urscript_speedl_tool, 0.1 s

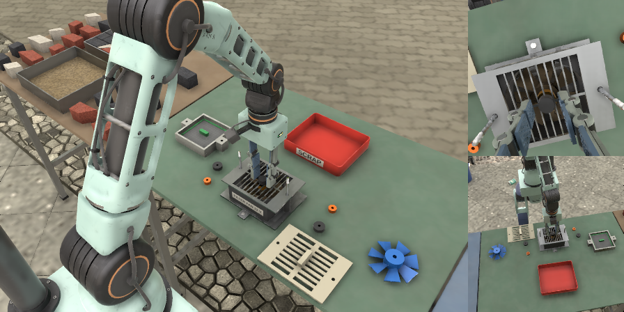R 30 728 715, 0 100 0, -75 0 66, 36. Base. Camera 812, -4 68 73, 100 6 0

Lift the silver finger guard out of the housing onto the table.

speedl(in_tool([0.000, 0.000, 0.000, -0.01, 0.02, 0.02]), a=5)
rq_move(189)
set_base([0.000, 0.000, 0.00])
